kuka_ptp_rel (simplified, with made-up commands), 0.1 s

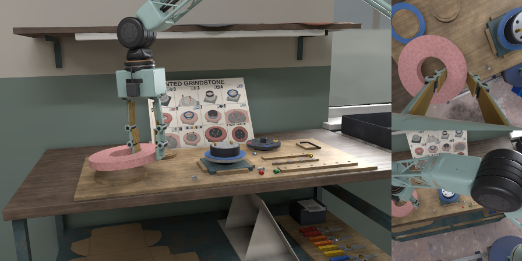R joints -56 48 75 0 59 90, 541 763 97, -2 -3 -100, -56 -83 4, 64. Torso joints 25. Base. Camera -508 852 381, 95 -21 -21, -23 -97 -3

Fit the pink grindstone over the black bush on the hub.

PTP_REL {A1 0.48, A2 -1.91, A3 2.25, A4 -0.18, A5 -0.56, A6 2.92}
GRIP(53.6)
